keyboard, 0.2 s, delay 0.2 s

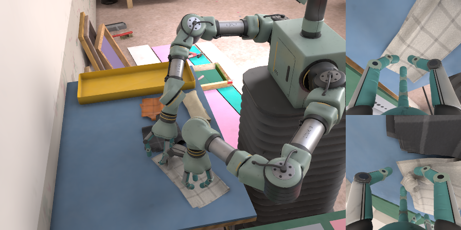R -102 932 930, -27 92 -30, 95 20 -24, 55, tips 0 -36 146, 30 17 147, -31 18 147. L 30 917 782, -1 100 2, -13 -2 99, 23, tips 0 20 146, 17 -9 147, -17 -10 147. Base. Camera 961, -3 62 78, 100 5 0

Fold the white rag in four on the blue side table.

R> z7 L> f9 w1 x1
